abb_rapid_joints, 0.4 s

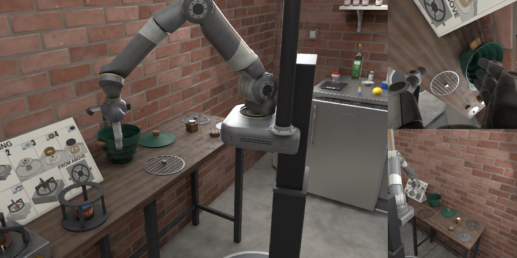R joints -45 33 -24 104 -24 48 72, 607 161 214, 23 -28 -93, 59 -72 36, 119, tips 0 -75 176, 30 68 178, 0 68 178, -30 68 178. Torso joints 904. Camera -157 1295 762, 32 -87 -37, -94 -34 -2
MoveAbsJ [-45.5,33.3,-24.3,103.7,-24.3,47.7,72.1], vmax, fine, tool0;
g_MoveTo 119.4;
Set_thumb [0.0,-74.6,176.2];
Set_index [30.3,67.7,178.1];
Set_middle [0.0,68.1,178.3];
Set_ring [-30.3,67.8,178.1];
Set_torso [903.7];

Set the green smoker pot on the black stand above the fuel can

MoveAbsJ [-60.0,46.6,-37.6,100.1,-38.2,52.0,96.4], vmax, fine, tool0;
g_MoveTo 91.4;
Set_thumb [0.0,-62.6,176.2];
Set_index [30.3,48.5,178.0];
Set_middle [0.0,48.9,178.2];
Set_ring [-30.3,48.6,178.0];
